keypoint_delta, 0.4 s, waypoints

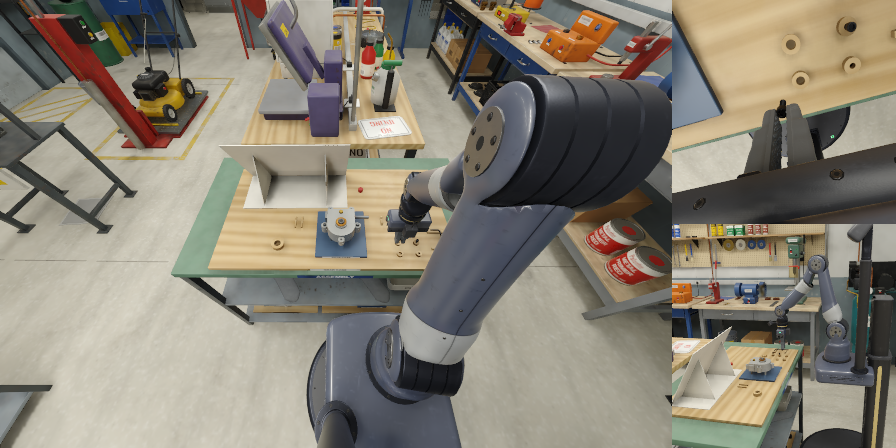R 200 596 370, 0 100 0, 100 0 -1, 8. Base. Head 0 54. Camera 714, 0 81 58, 100 0 0

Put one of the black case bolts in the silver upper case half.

R357472511506500501490501501
